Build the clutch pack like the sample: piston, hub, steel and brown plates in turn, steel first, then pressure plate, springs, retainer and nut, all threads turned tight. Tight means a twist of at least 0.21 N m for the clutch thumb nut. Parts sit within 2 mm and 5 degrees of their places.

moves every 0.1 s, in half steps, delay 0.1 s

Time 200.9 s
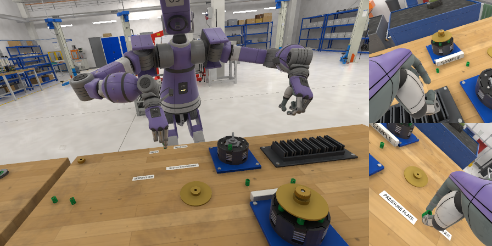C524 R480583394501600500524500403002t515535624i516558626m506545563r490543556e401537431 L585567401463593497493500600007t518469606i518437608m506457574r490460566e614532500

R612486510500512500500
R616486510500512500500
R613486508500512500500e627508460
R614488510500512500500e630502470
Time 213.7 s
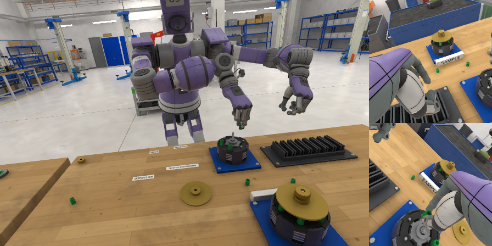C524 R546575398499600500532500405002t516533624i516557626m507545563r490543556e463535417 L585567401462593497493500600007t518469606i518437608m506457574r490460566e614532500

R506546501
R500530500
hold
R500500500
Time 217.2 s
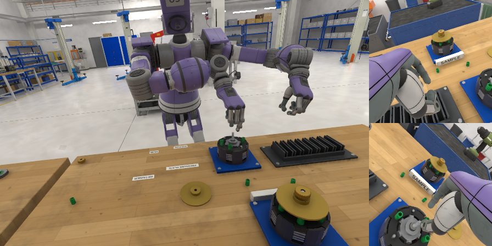C524 R533572394498600495523495403015t515525624i515568625m507543574r490540566e452533415 L585568401462593497493500600007t518469606i518437608m506457574r490460566e614532500

R388516464502524500500e407508500
R390522465500524500500e410510506
R392520463500524500500e411506511
R392520465502522500500e413506515
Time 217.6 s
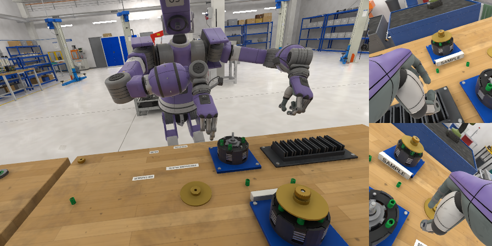C524 R510576387498600496506496400015t515525624i515568625m507543574r490540566e433535417 L585567401462593497493500600007t518469606i518437608m506457574r490460566e614532500

R390520463502522500500e414504521
R390520463502522500500e416502525
R390518463500524500500e421498529
R392520465500524500500e427498530
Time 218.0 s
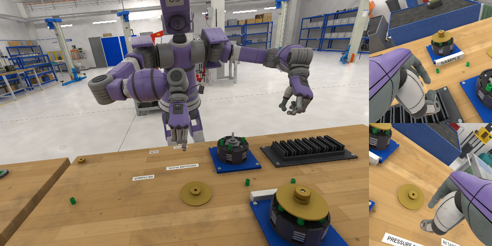C524 R487580380498600497491497400015t515525624i515568625m507543574r490540566e416535422 L585567401462593497493500600007t518469606i518437608m506457574r490460566e614532500

R390520463500524500500e427496534
R392520463500522500500e433494533
R390520463502522500500e437492535
R388522464502522500500e444492536
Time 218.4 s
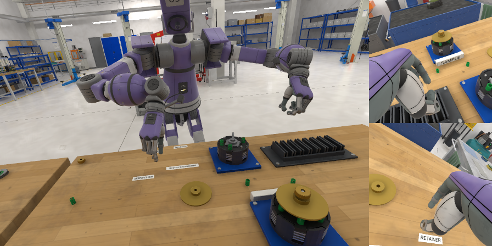C524 R464584373498600498474498403015t515525624i515568625m507543574r490540566e402534429 L585568401462593497493500600007t518469606i518437608m506457574r490460566e614532500

R392516463500522498500e449490536
R392520465500522500500e457490533
R392520465500524500500
R390518463500524500500
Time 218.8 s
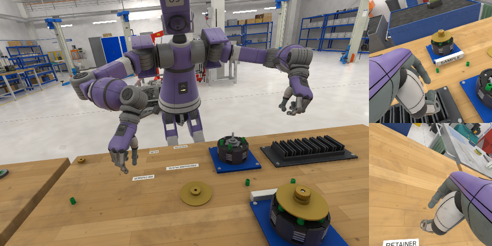C524 R442588366499600499459498409015t515525624i515568625m507543574r490540566e393532436 L585567401462593497493500600007t518469606i518437608m506457574r490460566e614532500

R390520463500524498500
R392520465500522498500
R392520465500522500500
R400518468500520500500e491494507
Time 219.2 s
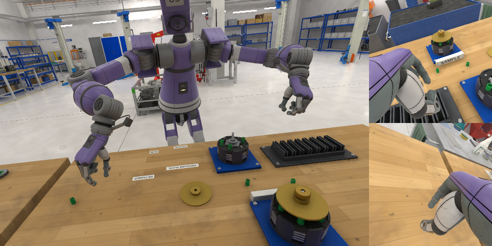C524 R420592359500600499445499416015t515525624i515568625m507543574r490540566e388532440 L585567401462593497493500600007t518469606i518437608m506457574r490460566e614532500

R408516470500520500500e494494503
R421512474500516500500
R438510480500512500500
R465504488500508500500
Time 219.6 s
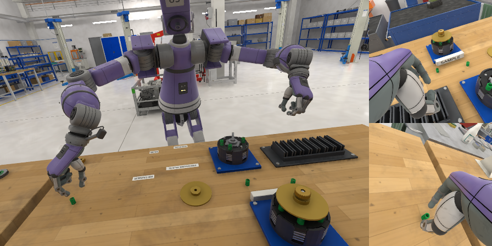C524 R403595354500600500436500423015t515525624i515568625m507543574r490540566e388531441 L585567401462593497493500600007t518469606i518437608m506457574r490460566e614532500

R487504495
hold
hold
R500510502
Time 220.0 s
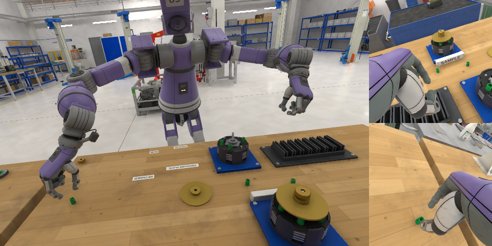C524 R401595353500600500435500424015t515525624i515568625m507543574r490540566e388531441 L585567401462593497493500600007t518469606i518437608m506457574r490460566e614532500

R500520504
R500528502
R500530500
R500530500
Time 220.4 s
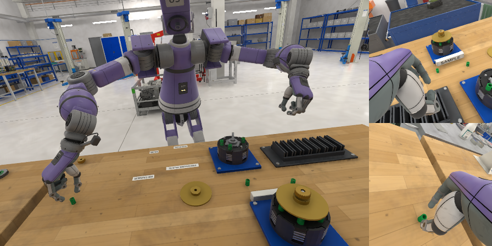C524 R401600354500600500434500424015t515525624i515568625m507543574r490540566e389533440 L585567401462593497493500600007t518469606i518437608m506457574r490460566e614532500

R502526500
R500516500
hold
hold
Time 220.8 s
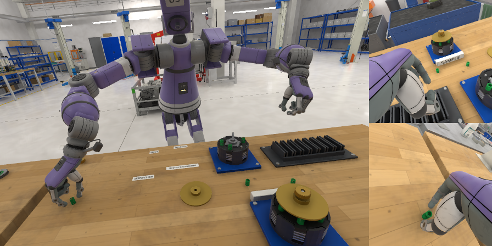C524 R401604354500600500435500424015t515525624i515568625m507543574r490540566e390535440 L585567401462593497493500600007t518469606i518437608m506457574r490460566e614532500

Rt500503500i500498500
Rt500505500i500496500
Ri500496500
Rt500504500i501495500
Rt500504500i501495500
hold
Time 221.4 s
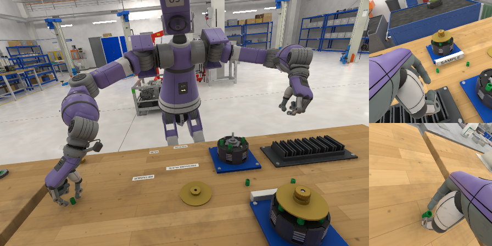C524 R401604354500600500435500424007t515531624i516563625m507543574r490540566e389535440 L585567401462593497493500600007t518469606i518437608m506457574r490460566e614532500

Rt500504500i500496500
Rt500504500i500496500
Rt500504500i500495500
Rt500503499i500497499
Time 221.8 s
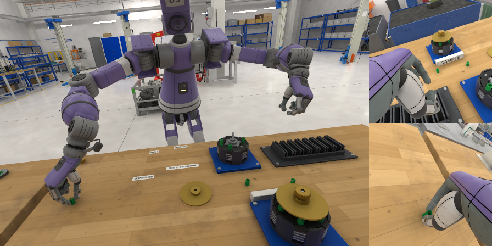C524 R401604354500600500435500424002t515534625i516559626m507543574r490540566e389535440 L585567401462593497493500600007t518469606i518437608m506457574r490460566e614532500

Rt500507497i501493497m500500497r500500498
Rt500508497i501492497r500500497
Rt501509497i502491497m500500497
Rt501509498m500500497r500500497
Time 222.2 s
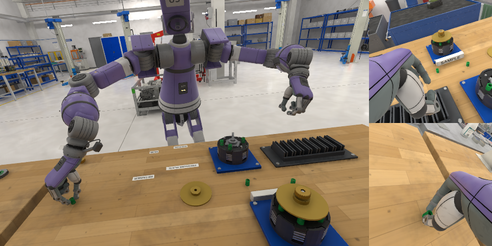C524 R401604354500600500435500424001t515535624i516558625m507543571r490540563e389535440 L585567401462593497493500600007t518469606i518437608m506457574r490460566e614532500

Rt501506499i501494499m500500497r500500497
Rt501504499i500496499m500500497
Rm500500497r500501498
R502496502m500500499
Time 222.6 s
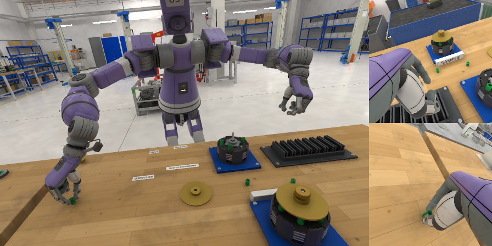C524 R401604354500600500435500424002t515534624i516558626m507544568r490541560e389535440 L585567401462593497493500600007t518469606i518437608m506457574r490460566e614532500

R506478503
R515456506
R542448518
R574452530
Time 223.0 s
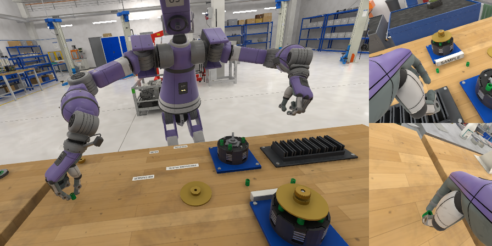C524 R405597355500600500435500424002t515534624i516558626m507544567r490542560e388532441 L585567401462593497493500600007t518469606i518437608m506457574r490460566e614532500

R595466540e507492491
R603478543e516498482
R603486543t502507498i501494498e524504477
R605490545i501493498m500501499r500500499
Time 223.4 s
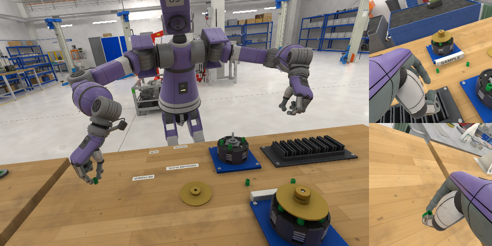C524 R425592364500600500435500424001t515534624i516558625m507544567r490542560e391532438 L585568401462593497493500600007t518469606i518437608m506457574r490460566e614532500

R607486545t501508498m500501498r500501498
R605488545t501509497i501492497m500500497
R605488543t501509498m500500497r500501498
R605488543t501507498i501493498e560514461
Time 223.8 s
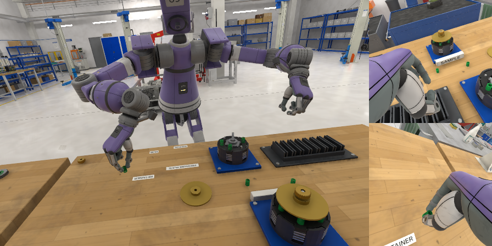C524 R447589372500600499435499424001t515535624i516558625m507544565r490543557e399536432 L585567401462593497493500600007t518469606i518437608m506457574r490460566e614532500

R605488545t501506498i501494498e566512461
R605486545t501504499i501496499m500500501r500499501e572512462
R605488545m500500503r500499502e579514464
R605486543r500499503e584494461
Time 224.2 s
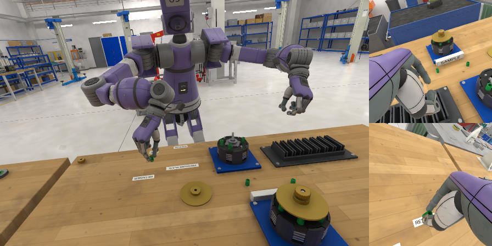C524 R469586381500600499435500424002t515534624i516558625m507544565r490542558e414538424 L585567401462593497493500600007t518469606i518437608m506457574r490460566e614532500

R603488543i500496499m499500503e588474460
R605486543e594458462
R605488545e599452467
R605486545e606448475
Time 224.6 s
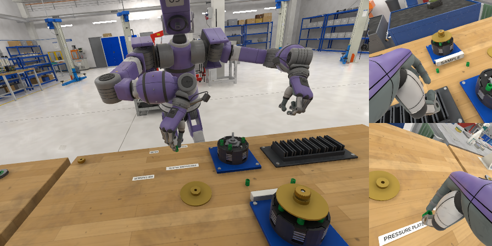C524 R490584390500600500435499424002t515535624i516559626m506544568r490542560e432532416 L585567401462593497493500600007t518469606i518437608m506457574r490460566e614532500

R605486545i501495498e611444484
R605486545t501506499i501494498e614442494
R605486545t501507498i501493498m500500499r500500499e613454504
R603488543t501508498m500500498e606478515
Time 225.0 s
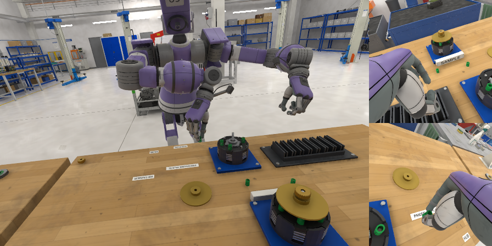C524 R512581399500600500434499424002t515535624i516558625m506544568r490542560e455521414 L585568401462593497493500600007t518469606i518437608m506457574r490460566e614532500

R595492540t501508497i501492497m500500497r500501498e595498522
R584500535i501491497m500500497r500501498e583506525
R561514528r500501498
R538522518t501509498i501492498m500500498r500501498
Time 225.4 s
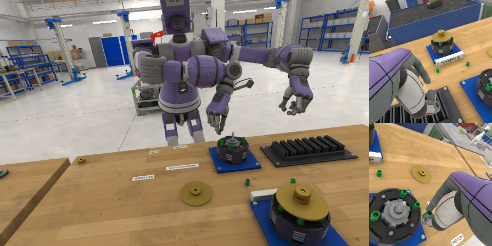C524 R529581406499600500434500424001t515535624i516557625m506545564r490543557e473521418 L585567401462593497493500600007t518469606i518437608m506457574r490460566e614532500

R517518506
Rt501506499i501495499
Rt501504499i501496499m500500502r500499502
Rm500500503r500499503
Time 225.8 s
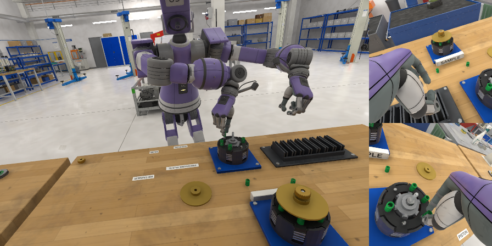C524 R531583406500600500435500424002t516535624i516558626m506545564r490543556e475523419 L585567401462593497493500600007t518469606i518437608m506457574r490460566e614532500

Rm500499503r500499503
R500504498500500502500t500504499m500499502r500499502
R502508496498500504500
R502510498
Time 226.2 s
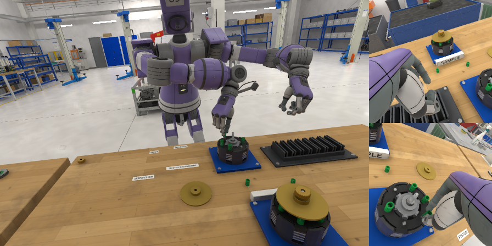C524 R531584406499600500435499424001t515534625i516558626m506544567r490542560e476523420 L585567401462593497493500600007t518469606i518437608m506457574r490460566e614532500

R500512500
R500514500
R500514500t501503499i500497499m500500501
R500508500t500501500i500499500
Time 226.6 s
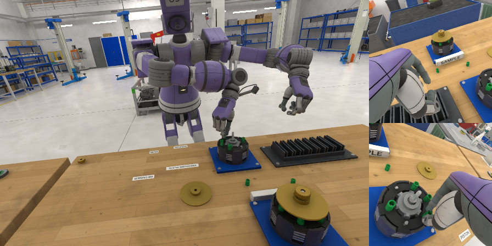C524 R531587406498600499435498424002t515534625i516558626m506543567r490541560e476525420 L585567401462593497493500600007t518469606i518437608m506457574r490460566e614532500

Rt500499500i500501500m500500499
Rt500499500i500501500m500500499
Rt500498500i500502500
Rt500497500i500503500
Rt500495500i499506500m500500501r500500501
